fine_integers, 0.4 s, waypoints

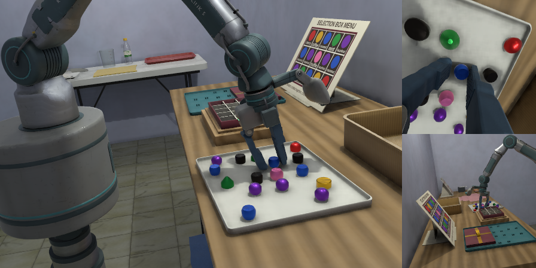R 466 -452 20, 22 -7 -97, 92 -32 23, 32. Base. Camera -7 -1086 376, 39 86 -33, 89 -44 -11
46615,-45158,2046,23996,17103,2015,3164,0,0,0

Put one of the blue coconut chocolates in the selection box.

46619,-45175,2001,23992,17109,2002,2063,6,22,1
